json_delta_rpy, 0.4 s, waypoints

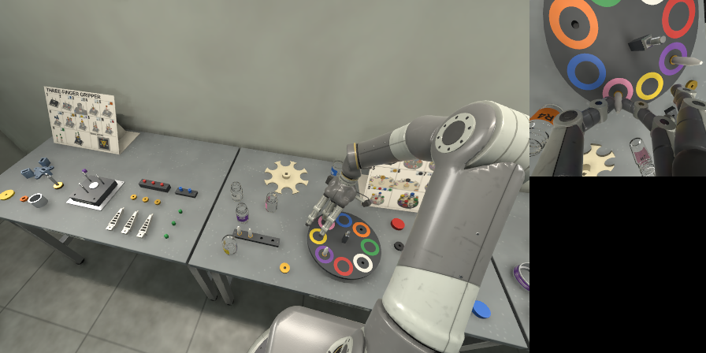R 551 55 87, -18 11 -98, -84 50 21, 7, tips 0 -16 175, 30 97 176, 0 15 176, -30 97 176. Base. Camera 16 176 855, 64 17 -75, 25 -97 0

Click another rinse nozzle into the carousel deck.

{"arm": {"position": {"x": -0.5, "y": -0.1, "z": 3.6}, "rotation": {"roll": 0.0, "pitch": -0.1, "yaw": 0.0}, "grip": 0.00, "thumb": {"thumb_x": 0.0, "thumb_y": 15.5, "thumb_z": -7.4}, "index": {"index_x": 0.0, "index_y": -0.3, "index_z": 0.2}, "middle": {"middle_x": 0.0, "middle_y": -26.0, "middle_z": -11.7}, "ring": {"ring_x": 0.0, "ring_y": -0.3, "ring_z": 0.1}}}
